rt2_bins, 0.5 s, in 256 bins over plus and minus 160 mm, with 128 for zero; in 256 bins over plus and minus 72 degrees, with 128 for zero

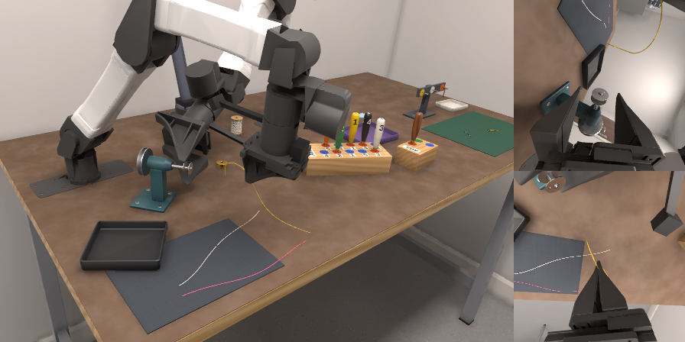R 384 -122 90, -17 10 -98, -33 93 15, 0. L 284 -188 85, 40 -85 -34, 24 -26 94, 60. Camera 885 -571 463, -65 60 -47, 66 75 6

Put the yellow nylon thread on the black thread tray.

0 128 97 182 134 106 139 255 127 131 125 129 128 128 50
